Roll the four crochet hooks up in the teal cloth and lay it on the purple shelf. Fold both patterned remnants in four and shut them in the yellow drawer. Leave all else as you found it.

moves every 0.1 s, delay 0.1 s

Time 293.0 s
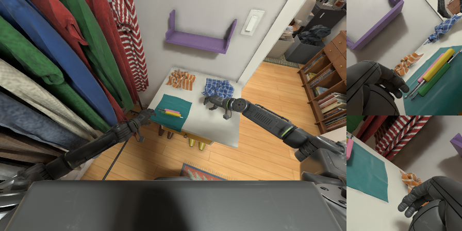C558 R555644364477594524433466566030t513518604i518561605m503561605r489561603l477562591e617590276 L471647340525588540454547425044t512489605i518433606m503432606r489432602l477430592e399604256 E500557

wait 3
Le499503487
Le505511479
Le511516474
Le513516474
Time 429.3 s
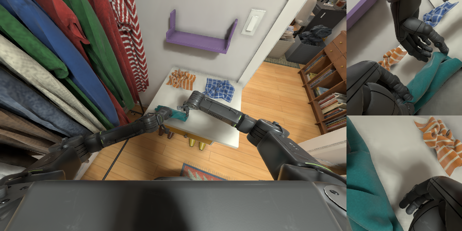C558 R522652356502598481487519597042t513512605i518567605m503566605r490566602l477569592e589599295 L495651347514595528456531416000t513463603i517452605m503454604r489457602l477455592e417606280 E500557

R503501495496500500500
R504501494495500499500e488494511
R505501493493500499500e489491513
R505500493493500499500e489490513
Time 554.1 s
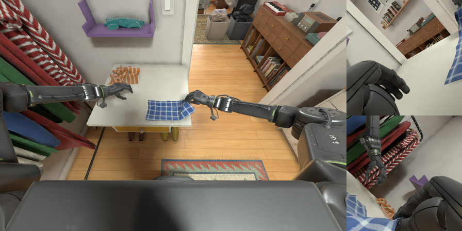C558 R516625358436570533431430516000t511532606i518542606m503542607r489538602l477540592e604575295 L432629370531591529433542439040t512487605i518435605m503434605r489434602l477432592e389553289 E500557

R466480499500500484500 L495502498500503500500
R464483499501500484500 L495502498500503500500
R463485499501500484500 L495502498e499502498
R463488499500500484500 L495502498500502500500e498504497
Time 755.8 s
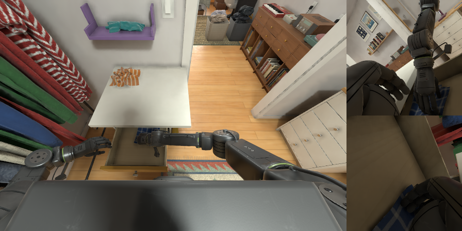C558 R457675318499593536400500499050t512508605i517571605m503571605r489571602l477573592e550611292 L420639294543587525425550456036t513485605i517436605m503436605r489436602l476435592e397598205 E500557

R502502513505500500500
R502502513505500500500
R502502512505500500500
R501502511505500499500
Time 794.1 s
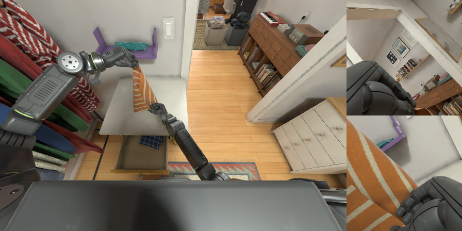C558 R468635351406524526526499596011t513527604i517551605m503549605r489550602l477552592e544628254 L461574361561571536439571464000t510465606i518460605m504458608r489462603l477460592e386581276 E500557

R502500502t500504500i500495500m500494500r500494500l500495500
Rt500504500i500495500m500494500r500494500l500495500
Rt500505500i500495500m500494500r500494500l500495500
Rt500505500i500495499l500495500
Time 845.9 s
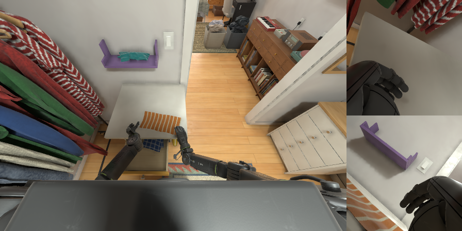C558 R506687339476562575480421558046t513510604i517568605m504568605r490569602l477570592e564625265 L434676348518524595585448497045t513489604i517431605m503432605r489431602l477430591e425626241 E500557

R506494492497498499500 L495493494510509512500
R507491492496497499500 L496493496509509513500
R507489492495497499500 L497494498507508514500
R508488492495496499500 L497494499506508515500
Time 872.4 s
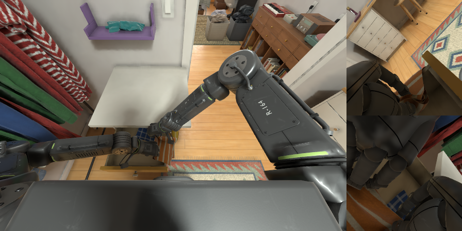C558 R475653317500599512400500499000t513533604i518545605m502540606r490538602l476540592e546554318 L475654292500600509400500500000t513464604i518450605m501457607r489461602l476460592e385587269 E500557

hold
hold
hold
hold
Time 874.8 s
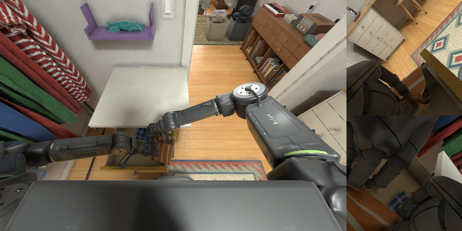C558 R473654317500599512400500499000t513533604i518545605m502540606r490538602l476540592e563578314 L474654292500600509400500500000t513464604i518450605m501457607r489461602l476460592e385586268 E500557

R501501500e514556465
R501502500e507551465 L500501499
R498505500e499534475 L497504499
R493508501 L493508500
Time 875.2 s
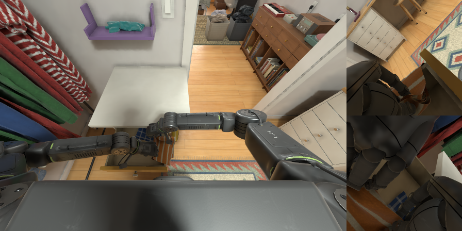C558 R473654317500599512400500499000t513533604i518545605m502540606r490538602l476540592e569597303 L474654292500600509400500500000t513464604i518450605m501457607r489461602l476460592e385586268 E500557

R487512501 L487512500
R483515501 L483516501
R481517501 L481517500
R480516501 L480517500
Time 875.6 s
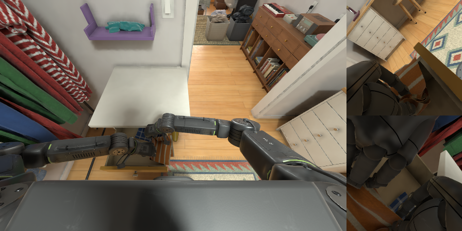C558 R469659317500599512400500499000t513533604i518545605m502540606r490538602l476540592e563604299 L469659293500600509400500500000t513464604i518450605m501457607r489461602l476460592e383584266 E500557

R480516500 L481516500
R481515500 L482515500
R482513500 L482514500
R483511500 L483512500
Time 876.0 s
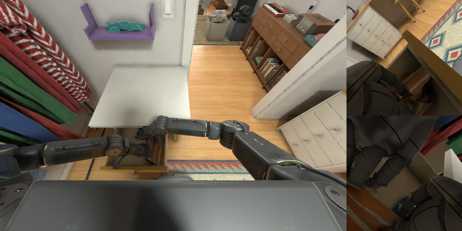C558 R463663318500599512400500499000t513533604i518545605m502540606r490538602l476540592e557605298 L463663293500600509400500500000t513464604i518450605m501457607r489461602l476460592e382583265 E500557

R483510500 L483511500
R483510500 L483511499
R484510500 L483510499
R484510499 L484510499
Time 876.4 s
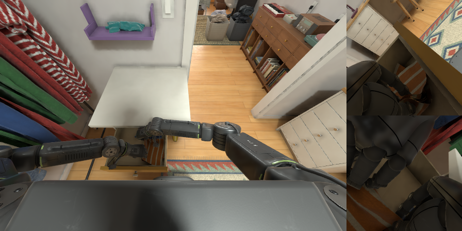C558 R456667318500599512400500499000t513533604i518545605m502540606r490538602l476540592e549606297 L457667293500600509400500500000t513464604i518450605m501457607r489461602l476460592e381581264 E500557

R485509499 L485509499
R486509499 L486509499
R488508500 L488508499
R488507499 L489508499
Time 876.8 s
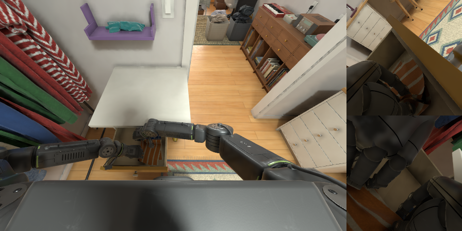C558 R451670318500599512400500499000t513533604i518545605m502540606r490538602l476540592e543607296 L451670293500600509400500500000t513464604i518450605m501457607r489461602l476460592e380580263 E500557

R489507499 L489507499
R490506499 L490506499
R492506500 L491506499
R494505500 L494504499
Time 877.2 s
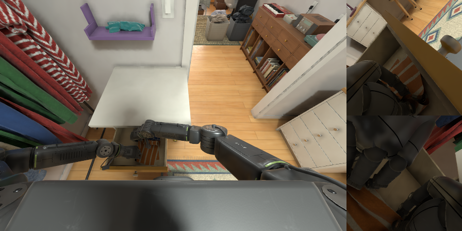C558 R447672318500599512400500499000t514533604i518546605m502540606r490538602l476540592e538607294 L447673293500600509400500500000t513464604i518450605m501457607r489461602l476460592e379579262 E500557

L497503499
hold
hold
hold
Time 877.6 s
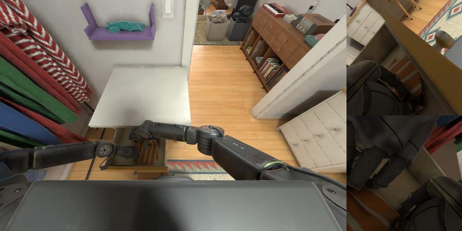C558 R445674318500599512400500499000t514533604i518546605m502540606r490538602l476540592e535607294 L445674293500600509400500500000t513464604i518450605m501457607r489461602l476460592e379579261 E500557

R500501500 L500501499
R499501500500500501500t500508497i500497498m501498498r499504501l499503500 L499501499t500492497i500502499m502504497r500497500l499496501
R498501500t499496499i500507500m500510500r499512501l498513501 L498501499t500505499i500495500m501493499r500491501l498489501
R498501500500500502500t499485500i500515500m500520499r499519501l500523500 L497501499500500501500t499518500i500488501m501483500r499479500l499479501
R497501500500501502500t498481501i500516501m501517500r500518500 L497501499t499521501i500487501m501484499r499479500l501480500
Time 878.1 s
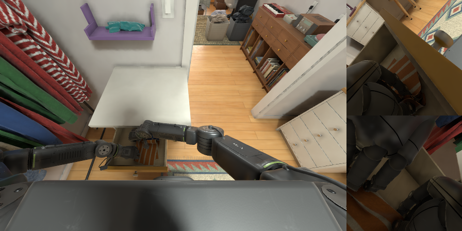C558 R444674318499599512400499499003t514532604i518549605m503546606r489545603l475547593e535607293 L445674293500600509400500500002t514466604i518447605m502453607r489455603l475453593e379579261 E500557

R497500499500501502500i500512500m501514499r501511499l501511499 L497501500500500501500t499517500m501487498r501485499
R497500499500500502500i500505500r501509499l501506499 L498501500500500501500t500508500i500496500m501493498l502493499
R497500499500500503500m500504500 L498501500r501497500
R497501499t500499500 L498500499500500501500r500499500
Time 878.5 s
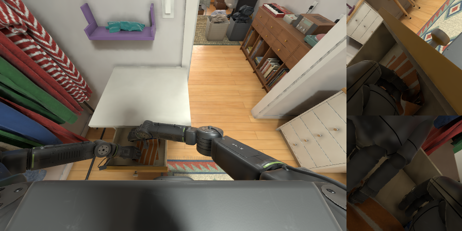C558 R443674318497599512400497500036t512515605i518564605m503563605r490563602l476565592e534607293 L443674293499600509400499500036t513485604i518436606m503437605r490437602l477435592e379578261 E500557

R497501499500500502500 L497500499
R497501499500500502500 L497501499500500502500
R497500499500500502500 L497501499
R498501499500500502500 L498501499
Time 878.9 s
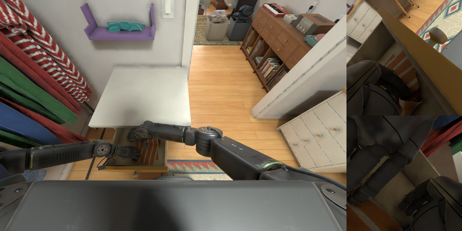C558 R442674318494599512400494500036t512515605i518564606m503564605r490564602l476565592e534607292 L442674293497600509400497500037t513485605i518436605m503436605r490436602l477435592e379578260 E500557

R498501499
hold
R500500500 L500501500
hold
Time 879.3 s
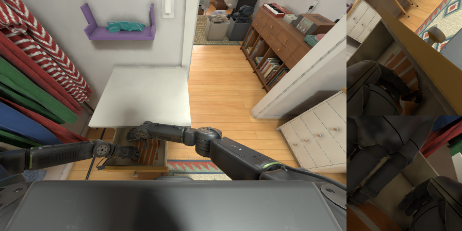C558 R441674318493599512400493500037t512515605i518564606m503564605r490564602l476565592e533607292 L441674293497600509400497500037t513485605i518436605m503436605r490436602l477435592e379578260 E500557

hold
L501500499
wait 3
R499500499500500501500 L499501499500500501500
R497500499500500502500 L497501499
R494500499500500504500 L494500499500500502500
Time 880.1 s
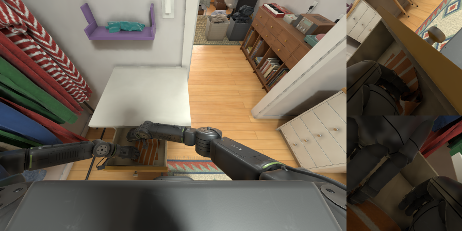C558 R441674318493599512400493500037t512515605i518564606m503564605r490564602l476565592e533607292 L441674293497600509400497500037t513485605i518436605m503436605r490436602l477435592e378578260 E500557

R492500499501500505500 L492500499500500502500
R491500500501500505500 L490499499500500503500
R490499500500500505500 L490499500
R490498499500500505500 L491498500500500503500
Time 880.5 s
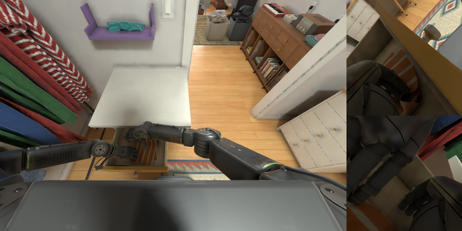C558 R438673318488598512401487500037t512515605i518564606m503564605r490564602l476565592e531608291 L438674293494599509400494500037t513485605i518436605m503436605r490436602l477435592e378576259 E500557

R492497499500500505500 L492497499
R495492499500500505500 L495492499
R499485499500500504500 L498485499
R502479499500500503500 L501479499
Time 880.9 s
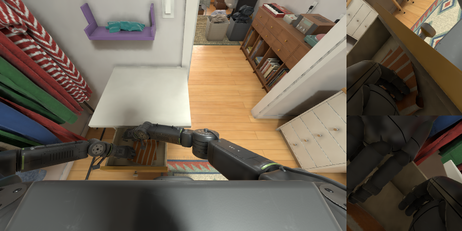C558 R435671318482598512402482500037t512515605i518564606m503564605r490564602l476565592e532608291 L435672293492599508400492500037t513485605i518436605m503436605r490436602l477435592e377573258 E500557

R504473499 L504473499501500499500
R507466498 L507466498501500498500
R509459497500500499500e521488519 L510460497500500496500
R511455497e521484522 L511456496500500495500
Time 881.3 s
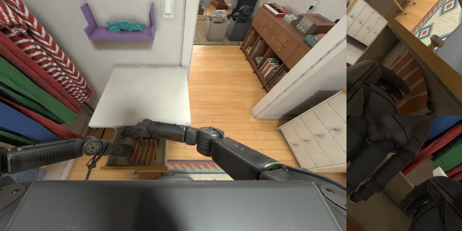C558 R436663317480597512402480500037t512515605i518564606m503564605r490564602l476565592e536607293 L436663293493599509400493500037t513485605i518436605m503436605r490436602l477435592e375569255 E500557

R512455496500500498500 L512455496500500495500
R511462496 L510461496500500496500
R508471497 L508470497500500497500
R505483498500500499500 L506483497
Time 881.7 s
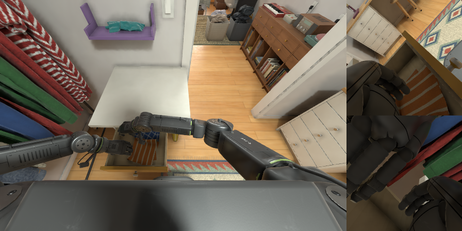C558 R440646317482598512402482500037t512515605i518564606m503564605r490564602l476565592e544602300 L439646291498600509400498500037t513485605i518436605m503436605r490436602l477435592e372561248 E500557

hold
hold
L501500499
R501500499
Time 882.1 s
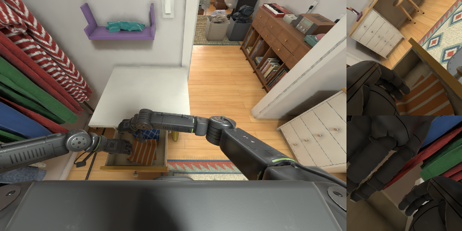C558 R440643316483598512402483500037t512515605i518564606m503564605r490564602l476565592e544601301 L440643291500600509400500500037t513485605i518436605m503436605r490436602l477435592e372560248 E500557

hold
R504502499t500496500i500505500m500505500r500505500l501505500
R508507499500500498500t500493500i500507500m500507500r500507500l501507500
R515512499500500497500l500506500
R522518499500501495500l500503500
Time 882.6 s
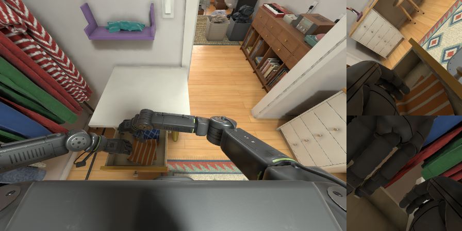C558 R442644316484598512401484500046t512510605i518569606m503569605r490569602l477571592e545602301 L440643291500600509400500500037t513485605i518436605m503436605r490436602l477435592e372560248 E500557

R527521498500501494500
R530523498500502493500
R530524498500502493500
R530524498500502492500
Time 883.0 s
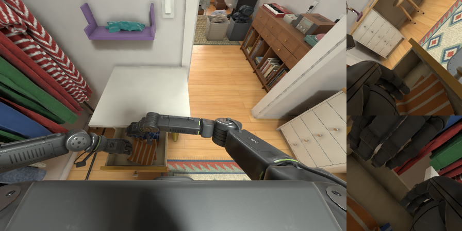C558 R452652316492599512400492502050t512508605i518570606m503571605r490571602l477573592e552604299 L440643291500600509400500500037t513485605i518436605m503436605r490436602l477435592e372560248 E500557

R528522499500501493500
R523517498500501494500
R516512499
R508507499
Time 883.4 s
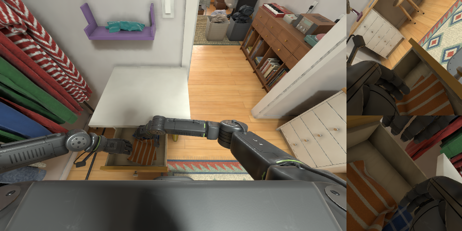C558 R460658316499599513400499503050t512508605i518570606m503571605r490571602l477573592e556605299 L440643291500600509400500500037t513485605i518436605m503436605r490436602l477435592e372560248 E500557

hold
hold
R501501499
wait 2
R500503497
R499506495
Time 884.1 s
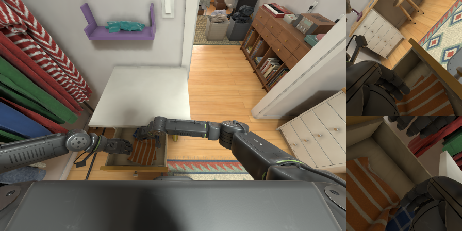C558 R461659316500599513400500503050t512508605i518570606m503571605r490571602l477573592e557605298 L440643291500600509400500500037t513485605i518436605m503436605r490436602l477435592e372560248 E500557

R498511491
R497514489
R497516488
R496516487
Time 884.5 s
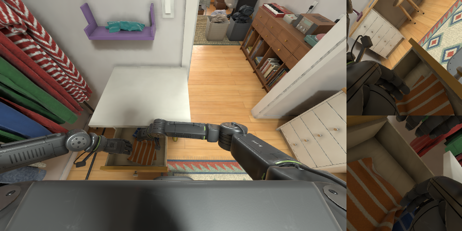C558 R461662314500599512400500503050t512508605i518570606m503571605r490571602l477573592e556607297 L440643291500600509400500500037t513485605i518436605m503436605r490436602l477435592e372560248 E500557

R496516488
R497515491500500500500
R498513496
R500510502
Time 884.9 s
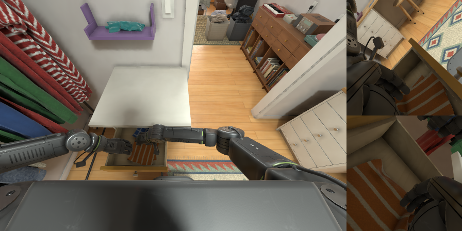C558 R459668310500599512400500503050t512508605i518570606m503571605r490571602l477573592e554610294 L440643291500600509400500500037t513485605i518436605m503436605r490436602l477435592e372560248 E500557

R501509506
R501508507
R501507508
R500505509
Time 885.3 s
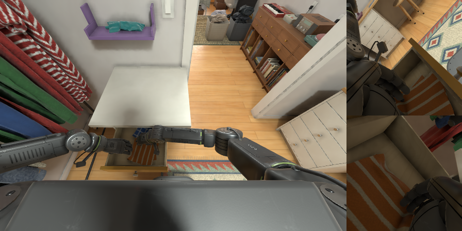C558 R459671312500599512400500503050t512508605i518570606m503571605r490571602l477573592e553610294 L440643291500600509400500500037t513485605i518436605m503436605r490436602l477435592e372560248 E500557

R500504510
R501503510
R501503510
R501503510
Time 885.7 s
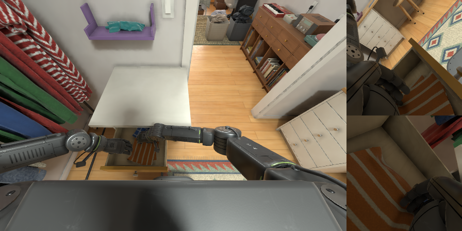C558 R459672315500599512400500503050t512508605i518570606m503571605r490571602l477573592e552609294 L440643291500600509400500500037t513485605i518436605m503436605r490436602l477435592e372560248 E500557

R501503508
R501502506
hold
hold
